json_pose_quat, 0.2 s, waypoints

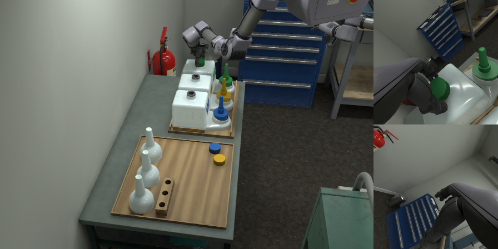R 309 -300 329, 56 -32 -77, 83 26 49, 96, tips 15 -12 123, 26 105 124, 5 106 125, -16 106 122, -40 102 103. L 524 302 196, 1 0 -100, -77 64 0, 65, tips 15 -7 124, 24 -88 126, 5 -86 125, -11 -41 63, -27 -38 57. Base. Camera -1146 997 1234, 73 -27 -63, -36 -93 -1
{"right": {"position": [0.309, -0.300, 0.329], "rotation": [0.336, 0.605, 0.719, 0.060], "gripper": 0.096, "thumb": [0.015, -0.012, 0.123], "index": [0.026, 0.105, 0.124], "middle": [0.005, 0.106, 0.125], "ring": [-0.016, 0.106, 0.122], "little": [-0.040, 0.102, 0.103]}, "left": {"position": [0.524, 0.302, 0.196], "rotation": [0.004, -0.427, 0.904, 0.000], "gripper": 0.065, "thumb": [0.015, -0.007, 0.124], "index": [0.024, -0.088, 0.126], "middle": [0.005, -0.086, 0.125], "ring": [-0.011, -0.041, 0.063], "little": [-0.027, -0.038, 0.057]}, "base": [0.000, 0.000, 0.000]}

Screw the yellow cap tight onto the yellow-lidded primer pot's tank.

{"left": {"position": [0.525, 0.302, 0.196], "gripper": 0.063, "index": [0.024, -0.085, 0.126], "middle": [0.005, -0.085, 0.125], "ring": [-0.012, -0.040, 0.066], "little": [-0.027, -0.037, 0.060]}}
